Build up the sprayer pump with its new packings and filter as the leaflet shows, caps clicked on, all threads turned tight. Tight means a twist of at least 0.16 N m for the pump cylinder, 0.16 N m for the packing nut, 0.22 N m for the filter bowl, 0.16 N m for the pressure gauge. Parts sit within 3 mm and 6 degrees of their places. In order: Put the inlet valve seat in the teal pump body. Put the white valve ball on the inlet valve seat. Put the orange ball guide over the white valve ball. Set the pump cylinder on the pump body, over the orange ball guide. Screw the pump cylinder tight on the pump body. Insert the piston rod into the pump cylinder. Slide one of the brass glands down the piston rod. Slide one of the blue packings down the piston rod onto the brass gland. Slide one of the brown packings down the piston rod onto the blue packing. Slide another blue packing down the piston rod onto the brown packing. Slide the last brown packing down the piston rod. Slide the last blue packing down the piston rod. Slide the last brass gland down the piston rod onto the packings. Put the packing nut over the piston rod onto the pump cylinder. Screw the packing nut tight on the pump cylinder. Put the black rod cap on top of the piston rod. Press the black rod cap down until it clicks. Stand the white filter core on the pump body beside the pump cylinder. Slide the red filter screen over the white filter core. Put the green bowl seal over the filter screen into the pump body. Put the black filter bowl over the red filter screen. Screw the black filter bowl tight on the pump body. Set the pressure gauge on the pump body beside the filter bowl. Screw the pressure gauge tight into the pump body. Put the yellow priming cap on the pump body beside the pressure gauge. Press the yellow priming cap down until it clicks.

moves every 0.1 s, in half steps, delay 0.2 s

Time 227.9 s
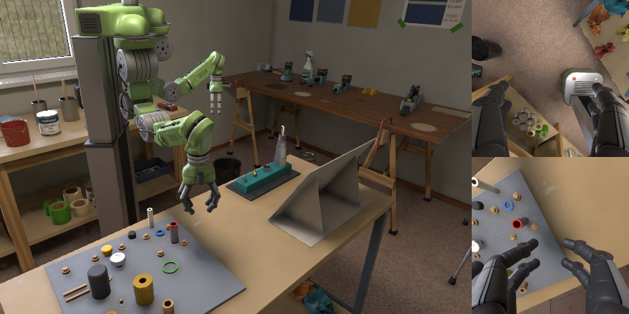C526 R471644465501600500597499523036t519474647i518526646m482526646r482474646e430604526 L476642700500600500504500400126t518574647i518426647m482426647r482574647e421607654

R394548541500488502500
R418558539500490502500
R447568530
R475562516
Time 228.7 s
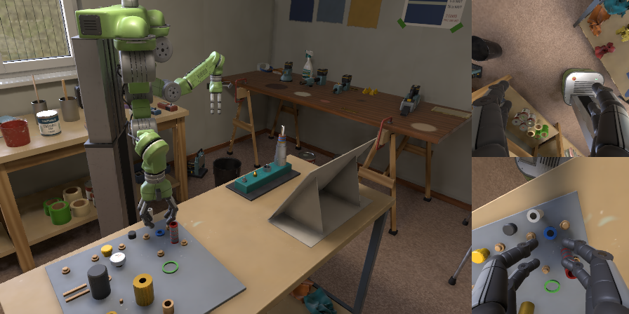C526 R440664475501600500594499535036t519474647i518526646m482526646r482474646e416617546 L476642700500600500504500400126t518574647i518426647m482426647r482574647e421607654

R498500502
hold
hold
hold
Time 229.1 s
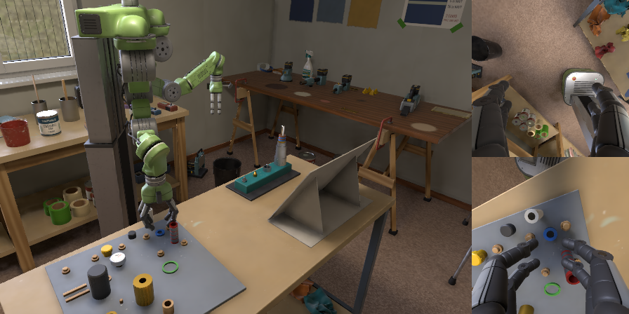C526 R441666475500600500594500535036t519474647i518526646m482526646r482474646e416617547 L476642700500600500504500400126t518574647i518426647m482426647r482574647e421607654

R500500500
hold
hold
hold
R498516500500498500500
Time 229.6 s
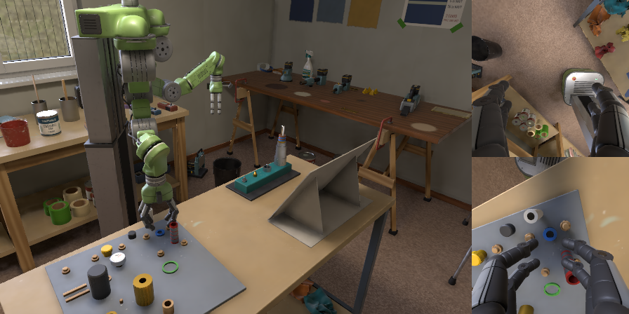C526 R441666475500600500594500535036t519474647i518526646m482526646r482474646e416617547 L476642700500600500504500400126t518574647i518426647m482426647r482574647e421607654

R498532500
R498540500
R498540500
R500534500
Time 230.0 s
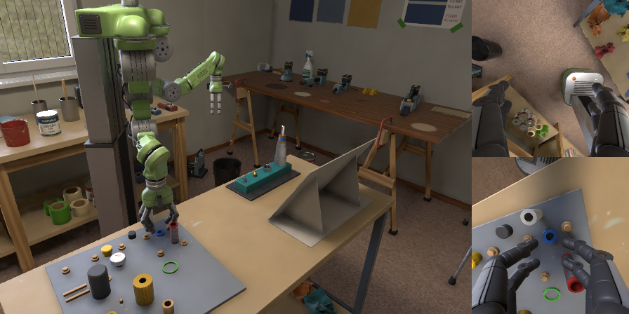C526 R441671475500600500593500536036t519474647i518526646m482526646r482474646e416618547 L476642700500600500504500400126t518574647i518426647m482426647r482574647e421607654

R500526502
R500512502
R498504500
R498500500
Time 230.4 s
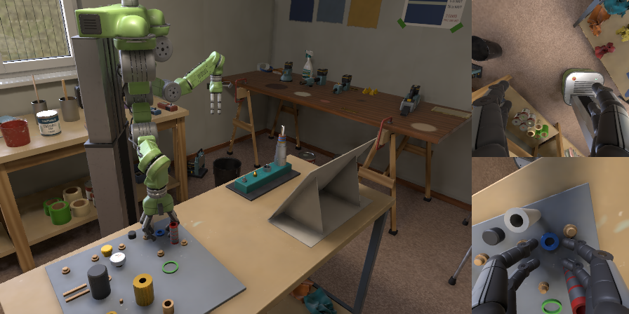C526 R441677475500600500593500536036t519474647i518526646m482526646r482474646e416621547 L476642700500600500504500400126t518574647i518426647m482426647r482574647e421607654

hold
Rt500503500i500497500m500498500r500502500
Rt500508500i500492500m500492500r500508500
Rt500512500i500488500m500489500r500511500
Rt500511500i500489500m500489500r500511500
Rt500502499i500496499m500497499r500503499
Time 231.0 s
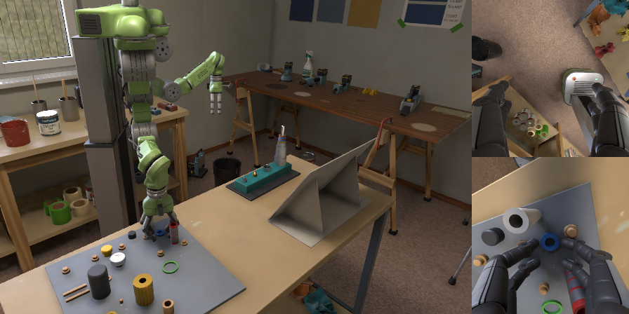C526 R441677475500600500593500536030t519477647i518523647m482524646r482476646e416621548 L476642700500600500504500400126t518574647i518426647m482426647r482574647e421607654

Rt500504497i500493496m500496497r500504497
R498502500t500509497i500487496m500492497r500509497
Ri500488496m500490497r500510497
Rt500509498i500488496m500491498r500509498
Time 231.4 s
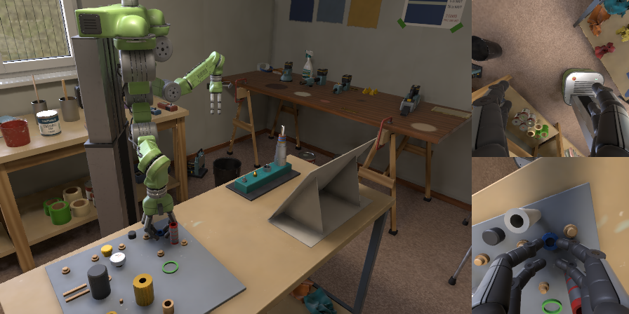C526 R441677475500600500593500536017t519484646i518516646m482515645r482485645e416621547 L476642700500600500504500400126t518574647i518426647m482426647r482574647e421607654

Rt500509497i500486495m500494498r500506498
Rt500510496i500485494m500495498r500505498
Rt500511495i500483493m500494497r500506497
Rt500512495i500482493m500493497r500507497
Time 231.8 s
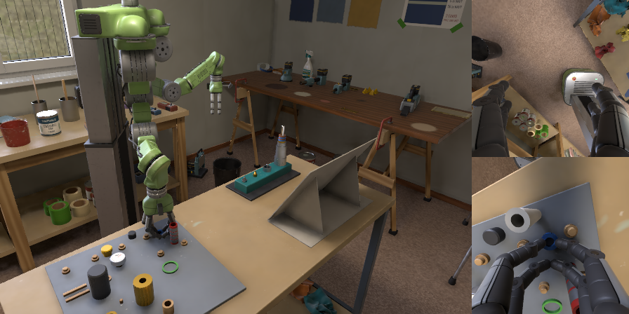C526 R441677475500600500593500536014t519486646i518515646m482507643r482493643e416621547 L476642700500600500504500400126t518574647i518426647m482426647r482574647e421607654

Rt500513494i500481492m500492496r500508496
R498498500t500514494i500479491m500491496r500509496
R498480500
R500454500
R500426500500498500500
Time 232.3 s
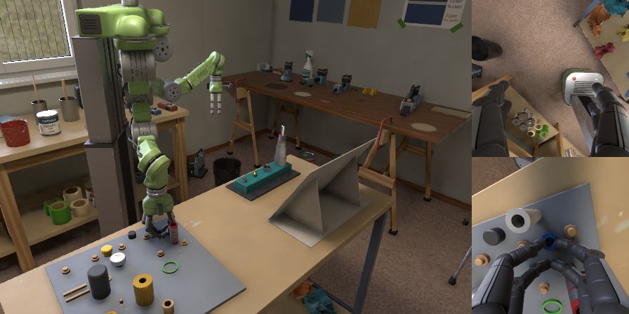C526 R441677475500600500593500536014t519486646i518515646m482506643r482494643e416621547 L476642700500600500504500400126t518574647i518426647m482426647r482574647e421607654

R504410498
R524412482
R551424466
R578436452
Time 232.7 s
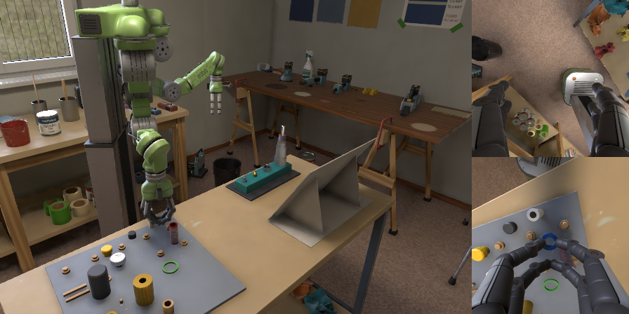C526 R442661475500600500593500536014t519486646i518515647m482506643r482494643e416616546 L476642700500600500504500400126t518574647i518426647m482426647r482574647e421607654

R597444450
R606448455500502500500
R611452465
R616456478
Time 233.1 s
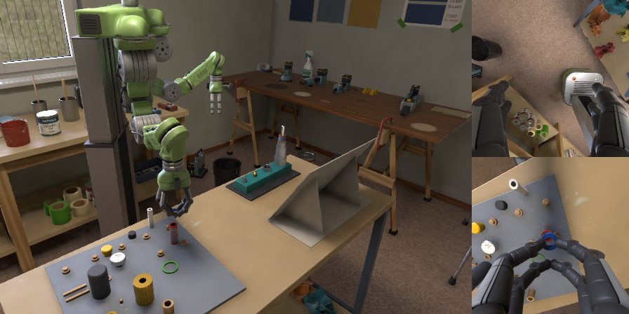C526 R459648465499600501593501536014t519486646i518515647m482506643r482494643e423608532 L476642700500600500504500400126t518574647i518426647m482426647r482574647e421607654

R619458490e566464453
R620460502e565456465 Le500502500
R619462512
R616464526
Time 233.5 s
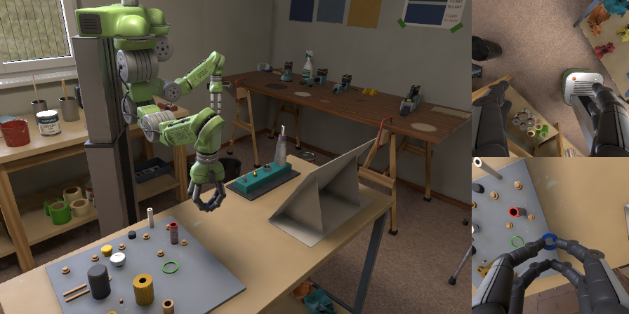C526 R484639461499600501593501536014t519486646i518515647m482506643r482494643e437601520 L476642700500600500504500400126t518574647i518426647m482426647r482574647e421607654

R615466538
R612468550
R607468561
R600470571
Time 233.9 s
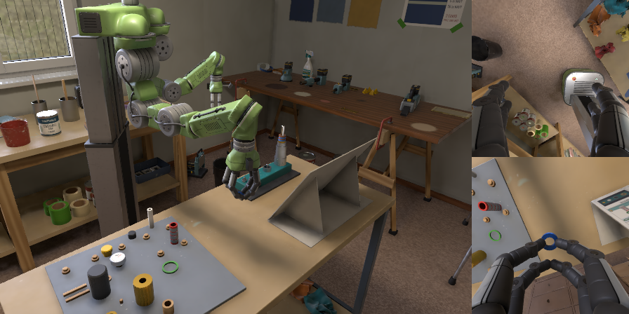C526 R509632467499600500593501536014t519486646i518515647m482506643r482494643e452593515 L476642700500600500504500400126t518574647i518426647m482426647r482574647e421607654

R594472580500502498500
R587472588
R582472595
R574476603
